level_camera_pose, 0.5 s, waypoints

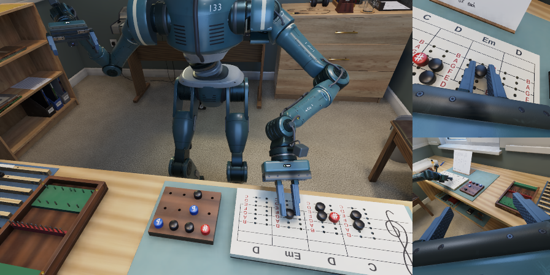R -425 250 785, 47 31 -83, -85 -10 -51, 110. L 171 531 355, -1 58 -81, -100 0 1, 21. Base. Camera 1349, -4 63 78, 100 6 0
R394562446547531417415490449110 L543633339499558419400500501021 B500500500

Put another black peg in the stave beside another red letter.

L543639339499558419400500501000
